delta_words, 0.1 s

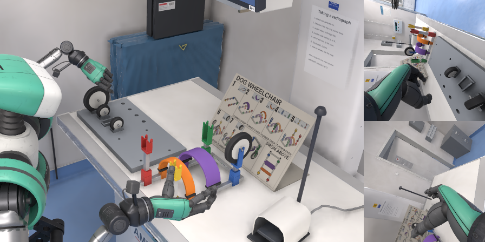R 64 722 896, 42 -11 90, 89 21 -40, 96, tips 15 -12 123, 21 106 124, 4 106 125, -13 107 122, -28 104 102. L -252 868 1641, 53 76 37, -58 1 81, 23, tips 14 -21 124, 15 -73 125, 7 -43 74, -10 -40 66, -21 -39 60. Base. Camera 1066, 3 52 85, 100 -5 0

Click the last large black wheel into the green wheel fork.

R right 0 L left 45 down 4 away 34 tipleft 1 open 1t500501500i500500500m500500500r500500500l500500500 B500500500
